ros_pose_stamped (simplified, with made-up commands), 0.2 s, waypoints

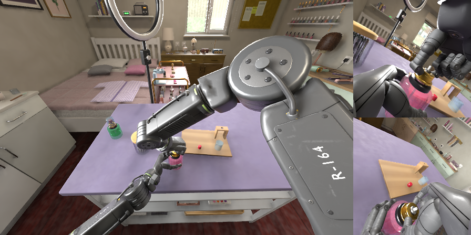R 458 6 91, 1 0 -100, 49 -87 1, 15, tips 14 20 91, 14 57 91, 5 37 53, -9 36 47, -18 35 43. L 461 2 49, 34 -91 -23, -94 -33 -10, 56, tips 12 -4 104, 17 -73 105, 3 -73 105, -11 -74 102, -23 -71 92. Base. Camera 160 4 520, 78 0 -62, 0 -100 0
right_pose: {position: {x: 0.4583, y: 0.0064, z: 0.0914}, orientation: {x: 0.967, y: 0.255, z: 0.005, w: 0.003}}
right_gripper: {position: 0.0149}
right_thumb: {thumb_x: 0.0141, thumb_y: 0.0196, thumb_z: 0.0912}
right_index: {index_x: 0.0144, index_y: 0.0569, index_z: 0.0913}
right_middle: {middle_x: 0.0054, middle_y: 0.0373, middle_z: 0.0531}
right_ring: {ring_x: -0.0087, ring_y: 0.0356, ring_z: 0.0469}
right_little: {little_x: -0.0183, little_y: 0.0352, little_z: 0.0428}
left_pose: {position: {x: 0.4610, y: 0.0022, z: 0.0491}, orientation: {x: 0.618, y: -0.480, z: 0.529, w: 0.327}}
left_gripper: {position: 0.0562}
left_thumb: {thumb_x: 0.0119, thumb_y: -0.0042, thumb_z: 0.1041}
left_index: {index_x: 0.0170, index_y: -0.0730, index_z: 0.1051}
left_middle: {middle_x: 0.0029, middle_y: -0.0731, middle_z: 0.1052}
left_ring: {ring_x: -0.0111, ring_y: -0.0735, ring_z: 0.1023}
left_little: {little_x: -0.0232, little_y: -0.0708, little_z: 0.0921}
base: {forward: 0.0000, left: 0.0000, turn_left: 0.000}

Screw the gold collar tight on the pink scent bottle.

right_pose: {position: {x: 0.4562, y: 0.0072, z: 0.0908}, orientation: {x: 0.969, y: 0.246, z: 0.000, w: 0.003}}
right_gripper: {position: 0.0006}
right_thumb: {thumb_x: 0.0151, thumb_y: 0.0266, thumb_z: 0.0892}
right_index: {index_x: 0.0154, index_y: 0.0499, index_z: 0.0893}
right_middle: {middle_x: 0.0054, middle_y: 0.0369, middle_z: 0.0533}
right_ring: {ring_x: -0.0084, ring_y: 0.0354, ring_z: 0.0471}
right_little: {little_x: -0.0179, little_y: 0.0352, little_z: 0.0427}
left_pose: {position: {x: 0.4608, y: 0.0023, z: 0.0501}, orientation: {x: 0.618, y: -0.480, z: 0.530, w: 0.327}}
left_gripper: {position: 0.0416}
left_thumb: {thumb_x: 0.0149, thumb_y: -0.0391, thumb_z: 0.0971}
left_index: {index_x: 0.0173, index_y: -0.0552, index_z: 0.1033}
left_middle: {middle_x: 0.0034, middle_y: -0.0649, middle_z: 0.1042}
left_ring: {ring_x: -0.0101, ring_y: -0.0681, ring_z: 0.1022}
left_little: {little_x: -0.0222, little_y: -0.0684, little_z: 0.0922}
base: {forward: 0.0002, left: 0.0001, turn_left: 0.000}
